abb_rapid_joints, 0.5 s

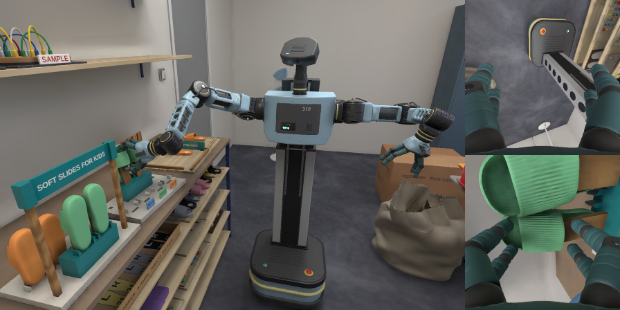R joints -54 133 21 75 -121 85 123, 509 -644 192, -5 -93 -36, 9 35 -93, 68, tips 19 -42 131, 19 42 131, -19 42 131, -19 -42 131. L joints 102 118 -93 123 -68 105 -78, 242 413 138, -13 -37 -92, 6 -93 36, 112, tips 19 66 131, 19 -66 131, -19 -66 131, -19 66 131. Torso joints 655. Base. Camera 1381 15 594, -90 -23 -37, -24 97 -2
T_ROB_R: MoveAbsJ [-54.4,133.0,20.6,75.0,-120.6,84.6,123.2], vmax, fine, tool0;
T_ROB_R: g_MoveTo 67.9;
T_ROB_R: Set_thumb [18.6,-42.0,130.5];
T_ROB_R: Set_index [18.6,42.0,130.9];
T_ROB_R: Set_middle [-18.6,41.6,131.0];
T_ROB_R: Set_ring [-18.6,-41.8,131.1];
T_ROB_L: MoveAbsJ [102.3,118.0,-92.9,122.9,-67.6,104.9,-77.8], vmax, fine, tool0;
T_ROB_L: g_MoveTo 111.7;
T_ROB_L: Set_thumb [18.6,66.1,131.0];
T_ROB_L: Set_index [18.6,-66.1,131.0];
T_ROB_L: Set_middle [-18.6,-66.1,131.0];
T_ROB_L: Set_ring [-18.6,66.1,131.0];
Set_torso [654.6];
Set_base [0.0,0.0,0.0];

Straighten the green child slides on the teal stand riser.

T_ROB_R: MoveAbsJ [-54.4,133.0,20.7,74.9,-120.6,84.6,123.2], vmax, fine, tool0;
T_ROB_R: g_MoveTo 35.0;
T_ROB_R: Set_thumb [18.6,-28.4,130.7];
T_ROB_R: Set_index [18.6,29.6,131.0];
T_ROB_R: Set_middle [-18.6,29.1,131.1];
T_ROB_R: Set_ring [-18.6,-29.6,131.2];
T_ROB_L: MoveAbsJ [102.3,117.9,-92.9,122.8,-67.6,104.9,-77.7], vmax, fine, tool0;
Set_base [0.0,-0.2,0.0];
